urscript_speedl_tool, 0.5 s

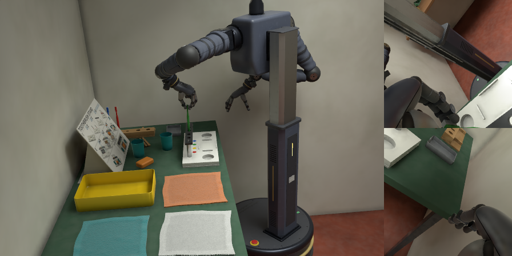R 204 828 2240, 0 100 0, -100 0 7, 96, tips 15 -12 123, 21 106 124, 4 106 125, -13 107 122, -28 104 102. L -68 676 1914, 0 97 23, -100 0 0, 6, tips 14 -34 124, 23 -53 125, 6 -58 126, -10 -43 58, -21 -41 53. Base. Camera 906, -3 38 92, 100 7 0

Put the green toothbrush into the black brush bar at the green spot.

speedl(in_tool([0.000, 0.000, 0.000, 0.00, 0.00, 0.00]), a=5) # right
rq_move(0) # right
set_thumb([0.000, 0.000, 0.000]) # right
set_index([0.000, 0.000, 0.000]) # right
set_middle([0.000, 0.000, 0.000]) # right
set_ring([0.000, 0.000, 0.000]) # right
set_little([0.000, 0.000, 0.000]) # right
speedl(in_tool([0.014, 0.000, 0.058, 0.00, 0.00, 0.00]), a=5) # left
rq_move(255) # left
set_thumb([0.000, 0.000, 0.000]) # left
set_index([0.000, 0.000, 0.000]) # left
set_middle([0.000, 0.000, 0.000]) # left
set_ring([0.000, 0.000, 0.000]) # left
set_little([0.000, 0.000, 0.000]) # left
set_base([0.000, 0.000, 0.000])
